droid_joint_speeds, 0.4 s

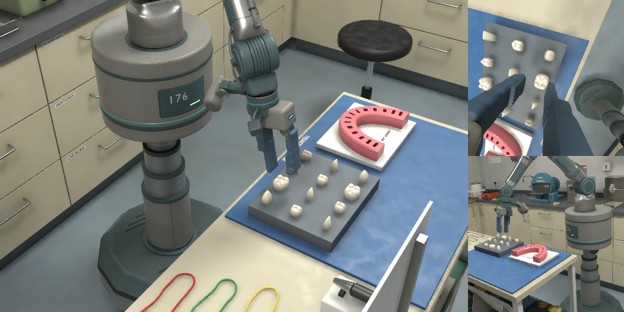R joints 7 38 101 12 30 -128, 635 -51 971, 20 8 -98, -91 -36 -21, 37. Torso joints 255. Base. Camera 1408 -689 1767, -65 45 -61, 57 82 0

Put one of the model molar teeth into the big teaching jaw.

[0.01, 0.07, 0.00, 0.03, -0.07, -0.04, 0.59, 0.000, 0.000, 0.000, 0.000]
